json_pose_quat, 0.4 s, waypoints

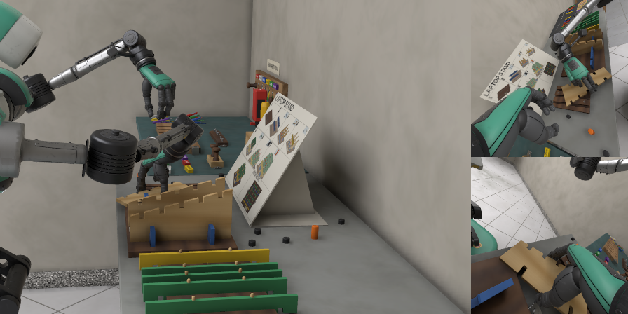R 478 181 19, -2 5 -100, -57 82 5, 77, tips 16 4 125, 23 97 127, 7 96 125, -10 40 64, -21 39 58. L 498 376 199, 0 -1 -100, -65 76 0, 24, tips 15 -27 124, 24 -66 125, 7 -66 125, -10 -40 66, -21 -39 59. Base. Camera 365 -1536 531, 18 96 -23, 98 -18 3
{"right": {"position": [0.478, 0.181, 0.019], "rotation": [0.005, 0.299, -0.954, -0.025], "gripper": 0.077, "thumb": [0.016, 0.004, 0.125], "index": [0.023, 0.097, 0.127], "middle": [0.007, 0.096, 0.125], "ring": [-0.010, 0.040, 0.064], "little": [-0.021, 0.039, 0.058]}, "left": {"position": [0.498, 0.376, 0.199], "rotation": [0.004, 0.344, -0.939, 0.004], "gripper": 0.024, "thumb": [0.015, -0.027, 0.124], "index": [0.024, -0.066, 0.125], "middle": [0.007, -0.066, 0.125], "ring": [-0.010, -0.040, 0.066], "little": [-0.021, -0.039, 0.059]}, "base": [0.000, 0.000, 0.000]}

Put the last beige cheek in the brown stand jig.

{"right": {"position": [0.477, 0.181, 0.024], "gripper": 0.061, "thumb": [0.016, 0.025, 0.123], "index": [0.023, 0.091, 0.128], "middle": [0.006, 0.080, 0.124], "ring": [-0.010, 0.040, 0.059], "little": [-0.021, 0.039, 0.055]}, "left": {"index": [0.025, -0.066, 0.126]}}
